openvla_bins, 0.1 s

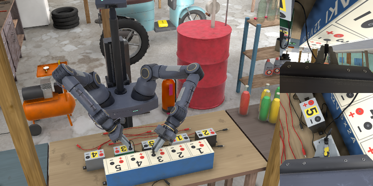R -68 283 1751, 62 69 38, -8 53 -84, 11. L 81 294 1656, -56 81 -15, 68 35 -64, 10. Base. Camera 1282, -5 -85 -53

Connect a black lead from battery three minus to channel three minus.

128 131 131 128 127 129 0 128 132 131 130 129 127 0 128 128 128
